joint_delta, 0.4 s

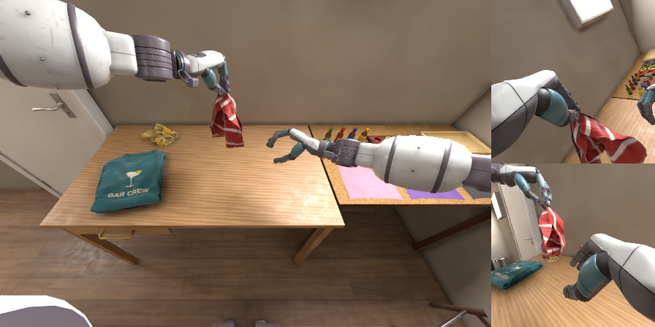R joints 80 63 -101 110 26 7 88, 617 -115 1038, 2 75 -66, 87 31 39, 50, tips 21 23 154, 30 93 154, 6 93 155. L joints -54 130 56 116 35 -24 77, 708 76 1253, 38 -27 -88, -73 50 -47, 0, tips 22 -48 154, 32 -61 154, 7 -60 154. Torso joints 568. Base. Head 0 49. Camera 107 0 1545, 66 0 -75, 0 -100 0

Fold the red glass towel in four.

R576462415477567521624501t500500500i500499500m500499500 L500500500500500501500500t503467486i497520491m499509495 B500500500
